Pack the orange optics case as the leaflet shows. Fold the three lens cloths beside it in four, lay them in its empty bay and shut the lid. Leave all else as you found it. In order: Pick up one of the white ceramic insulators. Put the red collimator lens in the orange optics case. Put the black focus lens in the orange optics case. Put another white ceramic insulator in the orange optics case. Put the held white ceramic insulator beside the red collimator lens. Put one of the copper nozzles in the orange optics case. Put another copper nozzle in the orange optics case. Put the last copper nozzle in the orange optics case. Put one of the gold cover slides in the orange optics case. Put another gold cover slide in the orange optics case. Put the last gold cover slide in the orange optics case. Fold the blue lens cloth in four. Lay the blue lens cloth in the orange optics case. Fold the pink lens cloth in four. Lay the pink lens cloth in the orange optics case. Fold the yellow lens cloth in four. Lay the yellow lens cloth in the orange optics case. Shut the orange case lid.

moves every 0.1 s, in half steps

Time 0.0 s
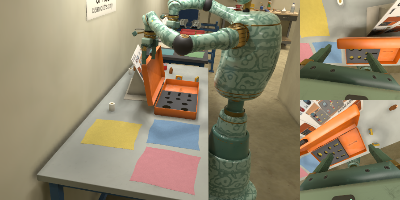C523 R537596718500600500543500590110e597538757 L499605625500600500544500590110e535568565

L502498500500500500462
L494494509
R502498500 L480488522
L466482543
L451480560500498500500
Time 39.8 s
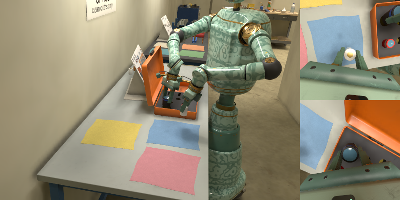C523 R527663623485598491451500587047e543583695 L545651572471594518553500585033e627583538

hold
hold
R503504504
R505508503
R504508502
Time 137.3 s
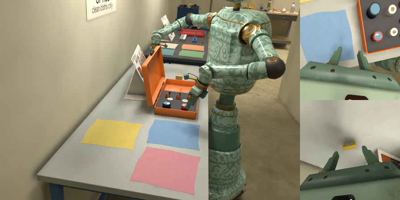C523 R516660797500600501553500415072e579571804 L555651584472594520558500581048e630582538

R500508500500500500494
R500520500
R500532500
R499540502499498502500
R499544502
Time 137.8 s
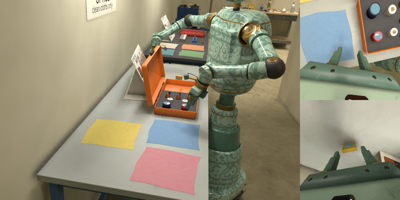C523 R516666798500600500553500415066e577574803 L555651584472594520558500581048e630582538

R500544500e483514489
R500534500
R499522502500498500500
R502512501
hold
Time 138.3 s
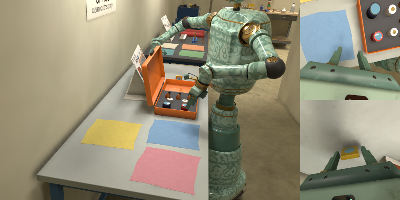C523 R516674798500600500554500416066e574577801 L555651584472594520558500581048e630582538

R500500500
R500500500500500500460
R500500500500500500460
R500498500500500500460
R500498500500500500490
R500498500500500500490
R500500500500500500490
hold
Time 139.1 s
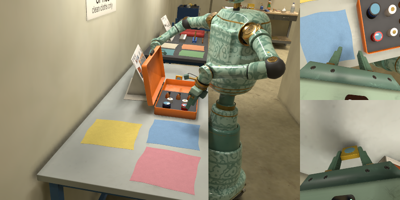C523 R516675798500600500554500416050e573577801 L555651584472594520558500581048e630582538

R503498499
hold
hold
R500500500
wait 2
R500490500
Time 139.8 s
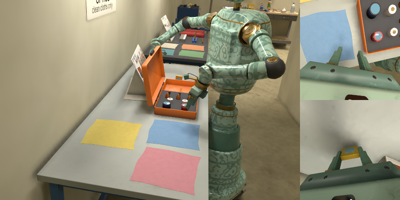C523 R516675798500600500554500416050e574577801 L555651584472594520558500581048e630582538

R500478500
R502466501
R502456501
R500452500
R500454500
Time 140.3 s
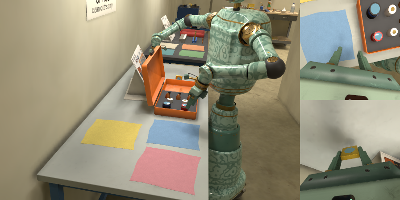C523 R516664798500600500554500416050e577573803 L555651584472594520558500581048e630582538

R504456497500498500500
R509458496500494500500
R522466482500484500500
R538478470500474500500
R547488463500468500500
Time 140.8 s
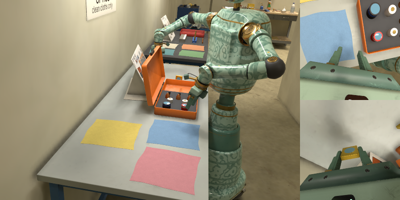C523 R520656794499600500564501423050e583568806 L555651584472594520558500581048e630582538

R550496462500464500500
R549500460499464497500
R548500457499464497500
R546500453500464500500
R544500453500464500500
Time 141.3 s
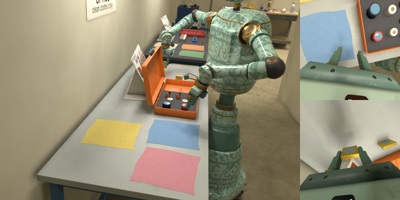C523 R535656781499600501588501452050e590564808 L555651584472594520558500581048e630582538

R541500449500464500500
R538500445498464499500
R536498442498464499500
R532498440500464500500
R531500437500464500500
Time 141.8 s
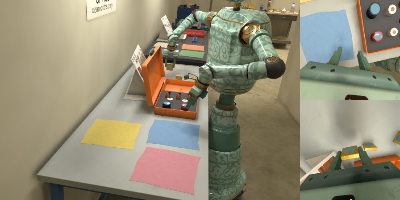C523 R544656766499600500599501485050e591564808 L555651584472594520558500581048e630582538

R530500435501464498500
R527498433501464498500
R522500433500464500500
R520500434498464499500
R518500433498466499500
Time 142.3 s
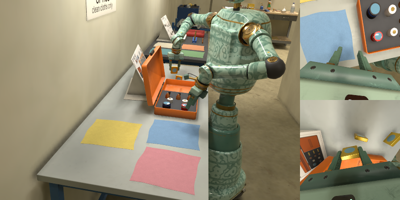C523 R551656748500600500598500519050e583570806 L555651584472594520558500581048e630582538

R513498433500464500500e451528478
R510498431500464500500e443526471
R504498430500464500500e441530466
R501500431500464500500
R497500429500464500500
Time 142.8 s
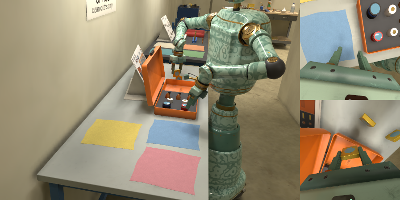C523 R552656729500600500586500551050e568578797 L555651584472594520558500581048e630582538

R493498429500464500500
R489498428500464500500
R486498426500464500500
R482498424499464502500
R478498424499464502500
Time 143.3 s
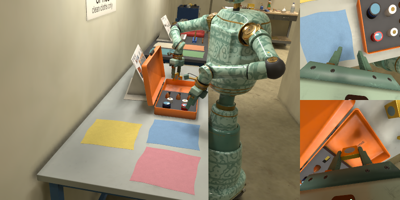C523 R549656711500600501566500575050e551585781 L555651584472594520558500581048e630582538

R474498422498464499500
R472498421498464499500
R470498420499466502500
R469498420499466502500
R467500419500464500500
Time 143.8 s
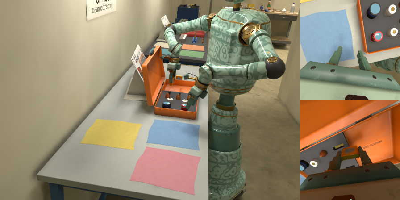C523 R541656689500600500538500593050e539586759 L555651584472594520558500581048e630582538

R467506423500466500500
R478520446497476501500
R490532475497488501500
R498532495
R500524500
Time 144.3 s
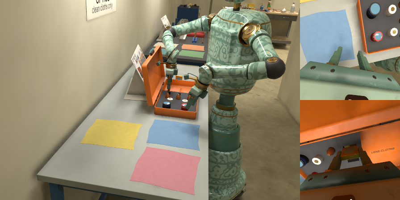C523 R535662677500600500520500598050e536588746 L555651584472594520558500581048e630582538

hold
R502502501
hold
hold
hold
hold
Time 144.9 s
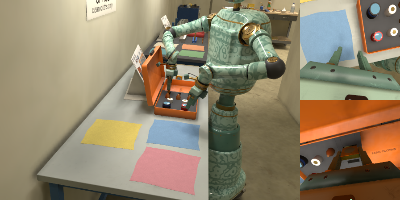C523 R535663677500600500520500598050e536589746 L555651584472594520558500581048e630582538

R503504499502498501500
R504510497
R503510499
R502508501
R502510501
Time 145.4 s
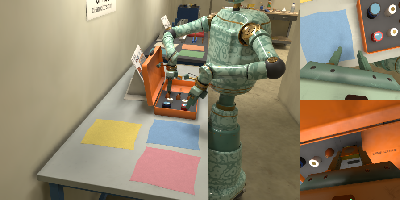C523 R536666677500600501519500598050e536590745 L555651584472594520558500581048e630582538

R500512500
R500512500
R500512500
R500512500
R500512500
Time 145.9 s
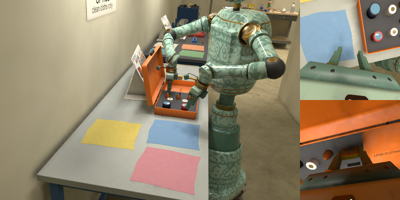C523 R536669677500600501519500598050e537592745 L555651584472594520558500581048e630582538

R500512500
R500510500
R500506500
hold
hold
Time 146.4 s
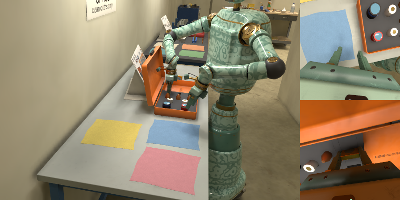C523 R536672677500600500519500598050e537593744 L555651584472594520558500581048e630582538

hold
R499500502500500500510
hold
hold
hold
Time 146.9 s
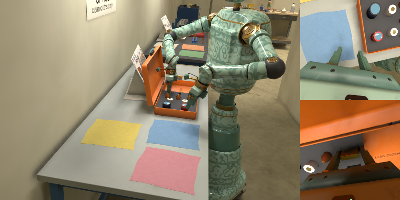C523 R536672677500600500519500598060e537593745 L555651584472594520558500581048e630582538

R503498499
R502494501
R502482501
R500462500
R500448500
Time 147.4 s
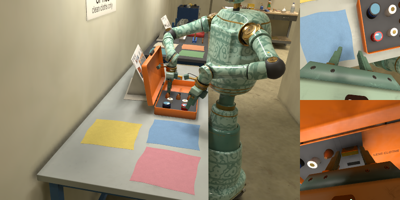C523 R536667677500600500519500598060e536591745 L555651584472594520558500581048e630582538

R500442500
R502454501
R502478501
hold
R500500500
hold
